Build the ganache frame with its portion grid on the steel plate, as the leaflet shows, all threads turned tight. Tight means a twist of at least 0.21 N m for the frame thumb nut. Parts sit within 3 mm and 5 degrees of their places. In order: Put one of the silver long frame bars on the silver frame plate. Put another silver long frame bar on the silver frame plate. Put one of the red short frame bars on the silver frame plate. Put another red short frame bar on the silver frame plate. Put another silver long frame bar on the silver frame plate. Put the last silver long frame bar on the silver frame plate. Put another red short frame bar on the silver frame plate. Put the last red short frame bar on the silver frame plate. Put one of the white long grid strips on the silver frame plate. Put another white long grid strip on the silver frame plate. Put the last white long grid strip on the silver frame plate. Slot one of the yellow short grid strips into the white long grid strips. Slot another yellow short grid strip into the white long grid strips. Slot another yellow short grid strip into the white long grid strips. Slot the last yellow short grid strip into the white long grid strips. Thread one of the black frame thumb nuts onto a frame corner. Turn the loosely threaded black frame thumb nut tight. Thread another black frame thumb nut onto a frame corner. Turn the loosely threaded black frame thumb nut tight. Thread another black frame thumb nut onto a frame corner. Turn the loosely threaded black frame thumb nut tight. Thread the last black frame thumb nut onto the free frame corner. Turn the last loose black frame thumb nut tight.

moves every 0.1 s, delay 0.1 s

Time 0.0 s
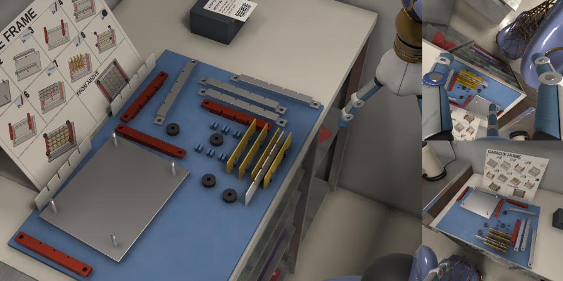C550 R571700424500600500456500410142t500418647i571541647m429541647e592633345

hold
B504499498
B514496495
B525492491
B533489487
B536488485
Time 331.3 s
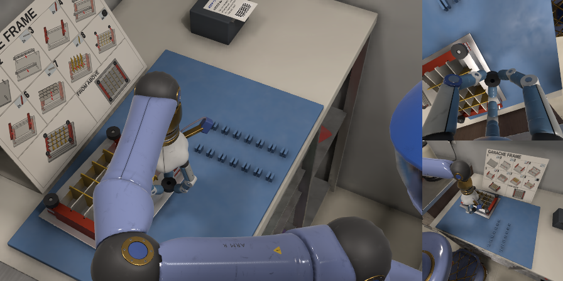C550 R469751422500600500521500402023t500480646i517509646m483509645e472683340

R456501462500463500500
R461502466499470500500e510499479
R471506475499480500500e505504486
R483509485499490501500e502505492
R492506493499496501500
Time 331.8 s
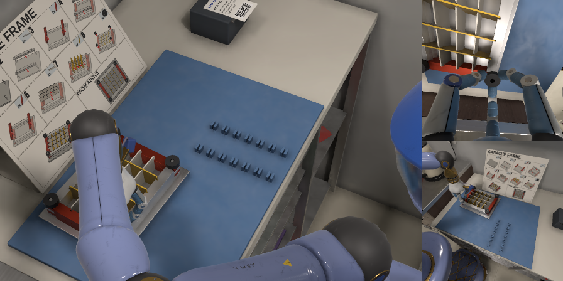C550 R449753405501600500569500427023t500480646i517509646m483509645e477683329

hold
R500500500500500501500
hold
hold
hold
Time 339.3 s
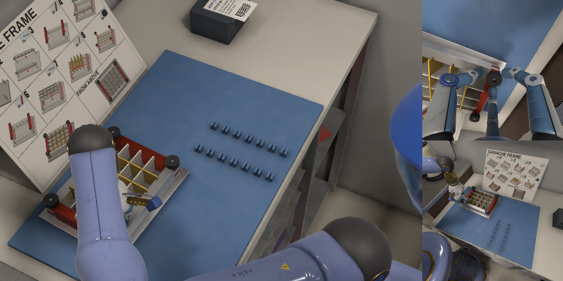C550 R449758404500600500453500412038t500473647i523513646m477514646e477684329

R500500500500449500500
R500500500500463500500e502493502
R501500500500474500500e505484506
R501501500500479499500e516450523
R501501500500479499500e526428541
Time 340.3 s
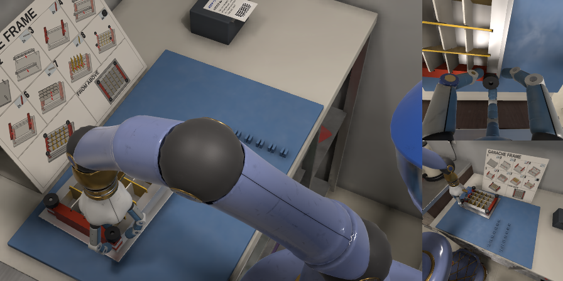C550 R449758405500600499561499421038t500472647i523513646m477514646e494646360

hold
R500500498
hold
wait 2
R501501500
hold
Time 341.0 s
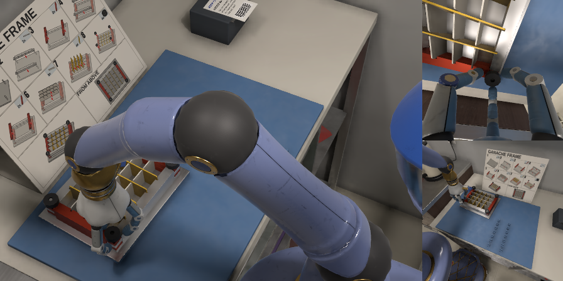C550 R448758404500600500570500429038t500473647i523513646m477514646e498643368

hold
R500499501e504498508
R500498502500500501500t500503500i499499500m502499500
Rt500509500i494496500m507496500
Rt500505500i497499500m503498500
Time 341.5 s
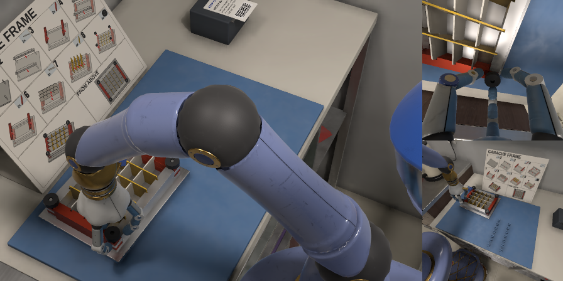C550 R448757405499600500570501429036t500474647i523513646m477513646e500642370

Rt500504498i494497498m506496498
Rt500507497i490495496m510494496
Rt500509496i489493495m511493495
R500499500500504500500i490494496
R500499500500524500500e500499502
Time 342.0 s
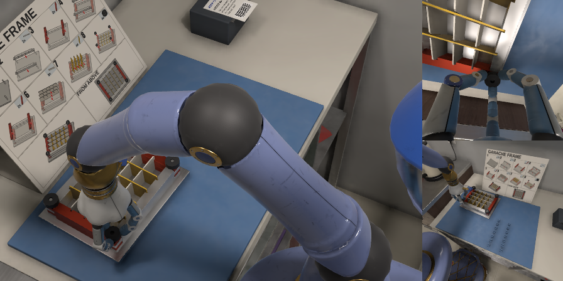C550 R448758404499600500570500429024t500480646i518510645m483510646e500642370

R501500500500546500500
R501500501500557500500
R501499501500559500500e494504485
R501499501500559500500
R501499501500559500500
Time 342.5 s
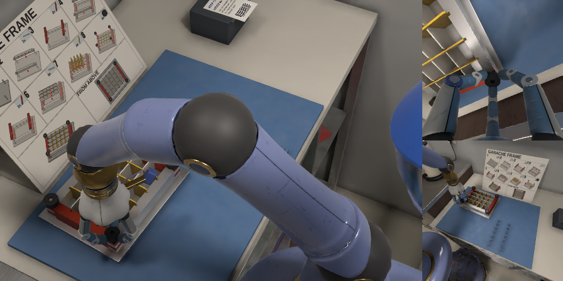C550 R448758404499600500479500402024t500481645i517510646m482511646e498643365

R501499501500559500500e493507482
R501499502500559500500
R501499502501559500500
R501499502501559500500e491509481
R500499502500558500500t500505498i489495495m509491495
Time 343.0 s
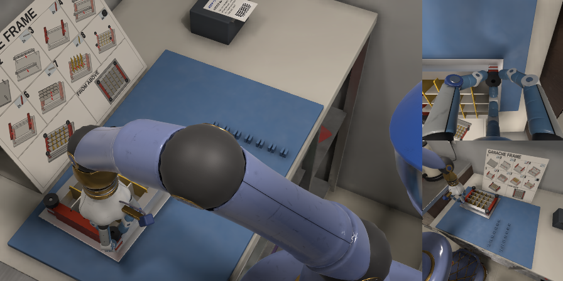C550 R448758404499600500404499473024t500482645i519510646m483512646e493647356

R500499502500558500500
R501499502500559500500e491514480
R501499501501559500500i487496495m507492496
R501499501501559500500
R501499502500559500500e490516482
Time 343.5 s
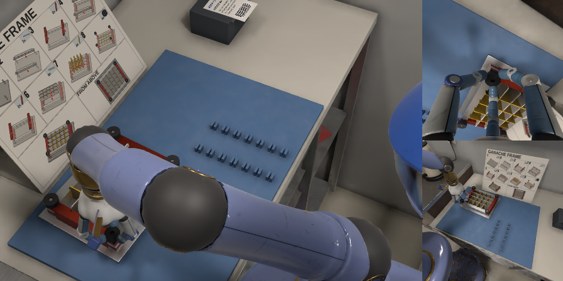C550 R448758404499600500430499572024t500480646i519510646m484511646e489654347

R501499502500559500500
R501499501500559500500
R501499501500559500500e491518484
R500499501500559500500t500509497i490496495m507493496
R500499500501559500500
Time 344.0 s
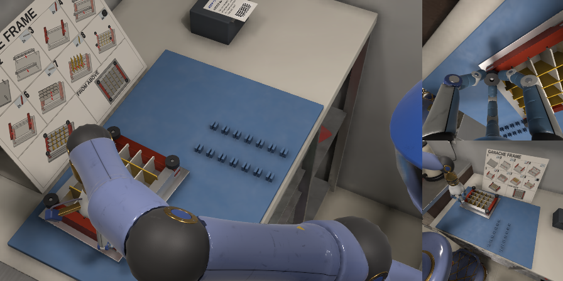C550 R448758404500600499530501595023t500479646i516511646m483509646e483663339

R500499501501559500500e493519486
R500500501500558500500t500509496i493494496
R499500501500559500500t500507497i495495497m506495496e492520491
R499499501500559500500t500502499i499498499m503498499
R499499501500555500500t500499500i501500500m501500500e494517492
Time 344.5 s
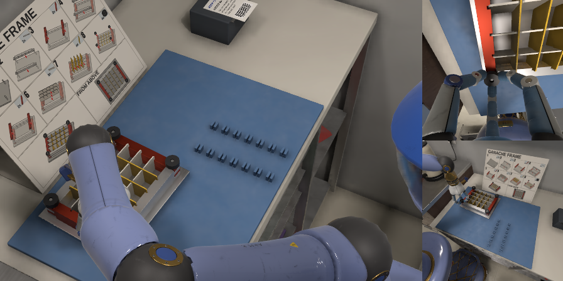C550 R448758404500600499598500518024t500480646i515511645m482510646e480673333

R500499501500535501500t500498500i501500500m500499500
Rt500497500i502501500m499499499
R500500500500502500500t500497500i502501500m498498499
Rt500496500i504502500m496500499
Ri505502501m496500499
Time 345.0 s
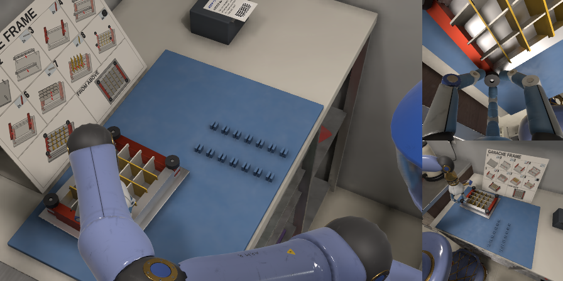C550 R448758404499600500599501487031t500475646i518513645m479512647e479676332

R500500500500496500500t500498500i505501501m496501499
R500501499500475499500m498501500
R499502498500453499500m500501500e504489505
R500501499500443499500
R500500499499442500500e506484508
